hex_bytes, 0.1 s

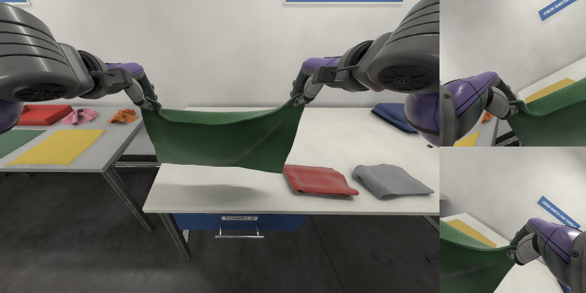R 192 149 351, 0 90 43, 0 -43 90, 0, tips 17 43 123, 21 56 125, 4 54 124, -12 50 122. L -173 158 352, 10 90 43, 4 43 -90, 1, tips 14 -39 124, 21 -54 126, 4 -56 125, -12 -48 120. Base. Head 0 40. Camera 1288, 0 65 76, 100 0 0

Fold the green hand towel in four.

7FA76882F8377FE7FEFFF8008008008008008008008008008008008007F289E83D7C98147F4FFF800800800800800800800800800800800800800800800800800
